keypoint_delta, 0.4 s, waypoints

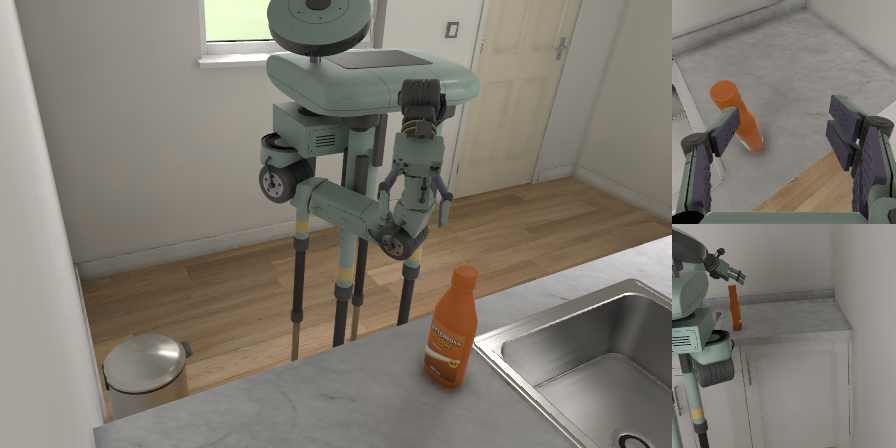R 157 403 754, -8 59 -80, -100 0 9, 85. Camera 679, 3 49 87, 100 -7 0

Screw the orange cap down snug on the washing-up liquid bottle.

R493502506500498498500496496
